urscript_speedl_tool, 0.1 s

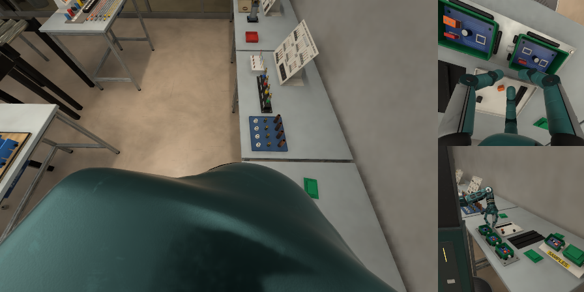R 277 769 -126, 0 100 0, 19 0 98, 32, tips 0 -24 152, 21 12 153, -21 12 153. Base. Camera 859, 0 90 43, 100 0 0

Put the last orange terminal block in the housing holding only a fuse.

speedl(in_tool([0.000, 0.000, 0.000, 0.00, 0.00, 0.00]), a=5)
rq_move(200)
set_thumb([0.000, 0.000, 0.000])
set_index([0.000, 0.000, 0.000])
set_middle([0.000, 0.000, 0.000])
set_base([0.033, 0.000, 0.28])
